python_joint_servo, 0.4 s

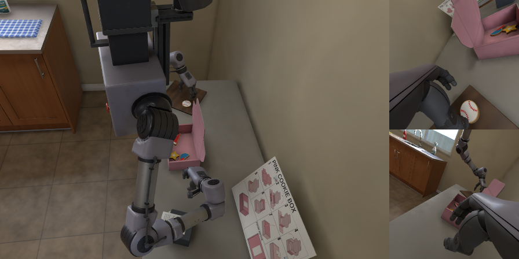R joints -30 38 114 -96 80 100, 171 -190 176, -20 21 -96, 3 98 21, 36, tips 15 21 124, 23 73 125, 5 73 125, -11 40 66, -27 38 59. L joints -15 51 78 -85 58 94, 350 420 111, 0 -1 -100, -55 83 0, 70, tips 15 -4 124, 24 -89 125, 5 -89 125, -11 -40 66, -27 -38 59. Torso joints 579. Base. Camera -68 -754 1252, 25 60 -76, 95 -30 8
right.servo_j([-0.527, 0.661, 1.993, -1.683, 1.400, 1.748])
right.gripper.move(0.036)
right.move_thumb(0.015, 0.021, 0.124)
right.move_index(0.023, 0.073, 0.125)
right.move_middle(0.005, 0.073, 0.125)
right.move_ring(-0.011, 0.040, 0.066)
right.move_little(-0.027, 0.038, 0.059)
left.servo_j([-0.267, 0.883, 1.368, -1.491, 1.016, 1.649])
left.gripper.move(0.070)
left.move_thumb(0.015, -0.004, 0.124)
left.move_index(0.024, -0.089, 0.125)
left.move_middle(0.005, -0.089, 0.125)
left.move_ring(-0.011, -0.040, 0.066)
left.move_little(-0.027, -0.038, 0.059)
torso.move(0.579)
base.move(0.000, 0.000, 0.000)

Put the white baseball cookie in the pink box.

right.gripper.move(0.037)
right.move_index(0.023, 0.072, 0.125)
right.move_middle(0.005, 0.072, 0.125)
left.servo_j([-0.214, 0.818, 1.276, -1.540, 1.030, 1.599])
